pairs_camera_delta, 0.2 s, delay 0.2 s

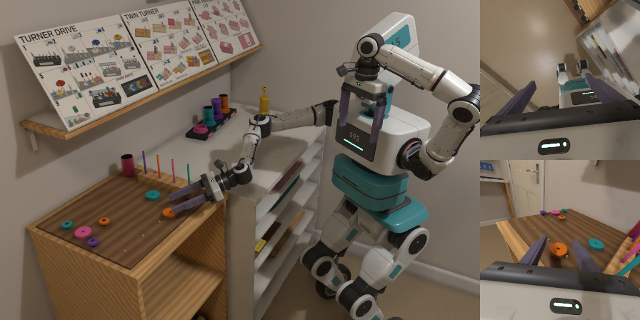R -228 149 1426, -92 39 -7, -26 -47 84, 68. L 363 -92 1267, 0 88 48, -47 -43 77, 128. Base. Camera 876, 0 -88 -48

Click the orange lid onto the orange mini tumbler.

R: position x=-3 y=+5 z=+2 | L: position x=+0 y=+0 z=+0 | base forward=+0 left=+0 turn_left=+0.0
